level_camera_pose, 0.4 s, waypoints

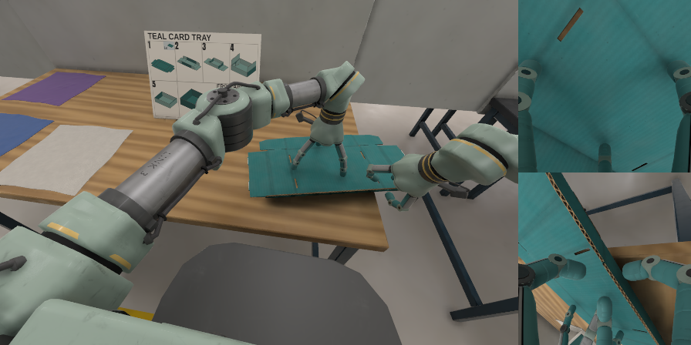R 332 431 337, -3 89 45, -83 23 -50, 44, tips 0 -30 133, 26 15 133, -26 15 132. L 183 452 452, 0 100 0, 20 0 98, 142, tips 0 82 147, 72 -41 147, -72 -41 147. Base. Head 10 48. Camera 1278, 0 75 66, 100 0 0
R583608334497589545417523450044t500500500i500500500m500500500 L546613363500600500520500598142t500500500i500500500m500500500 B500500500 E500500

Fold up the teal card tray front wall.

L544614365500600500494500600142t500500501
